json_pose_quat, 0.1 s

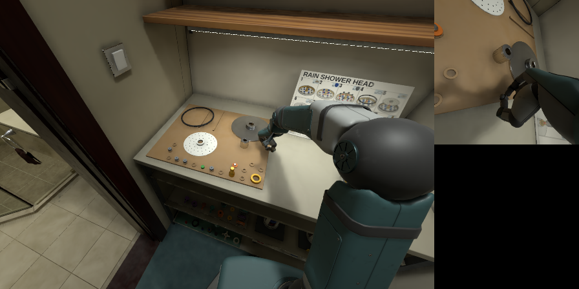R 575 94 25, -3 -35 -94, 76 60 -25, 4, tips 18 32 107, 18 59 108, 7 43 67. Base. Camera 18 193 581, 68 17 -71, 24 -97 0
{"arm": {"position": [0.575, 0.094, 0.025], "rotation": [0.060, 0.413, 0.893, -0.167], "gripper": 0.004, "thumb": [0.018, 0.032, 0.107], "index": [0.018, 0.059, 0.108], "middle": [0.007, 0.043, 0.067]}, "base": [0.000, 0.000, 0.000]}

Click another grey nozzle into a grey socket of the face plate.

{"arm": {"position": [0.570, 0.082, 0.025], "rotation": [0.015, 0.479, 0.863, -0.159], "gripper": 0.000, "thumb": [0.018, 0.034, 0.105], "index": [0.019, 0.055, 0.106]}}
